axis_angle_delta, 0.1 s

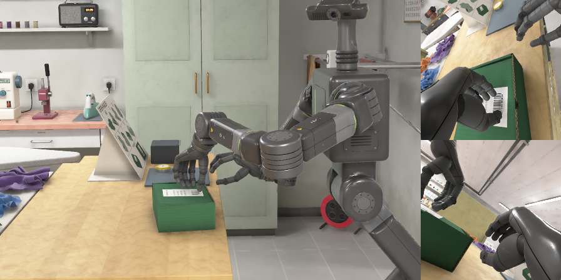R 380 -69 89, 89 3 -46, 46 1 89, 27, tips 14 26 124, 21 67 125, 4 68 125, -12 68 122, -28 70 109. L 447 79 98, 2 -2 -100, -51 86 -3, 27, tips 15 -26 124, 21 -68 126, 4 -68 125, -12 -69 122, -27 -70 109. Base. Camera 467 1941 581, -3 -98 -19, -100 4 -1

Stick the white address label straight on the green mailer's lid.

right position: 0.3 -3.3 0.9; rotation: -0.19 -0.68 -0.71 0.2; gripper: 2.9; thumb: 0.1 -0.3 0.0; index: 0.0 0.3 0.0; middle: 0.0 0.1 -0.1; ring: 0.0 0.1 0.0; little: 0.1 0.3 0.0
left position: -0.2 2.6 2.0; rotation: 0.21 0.05 0.98 0.3; gripper: 3.0; thumb: 0.0 0.3 0.0; index: 0.0 -0.2 -0.1; middle: 0.0 -0.1 0.0; ring: 0.0 -0.1 0.0; little: 0.0 -0.2 0.0
base: 0.0 0.0 0.0
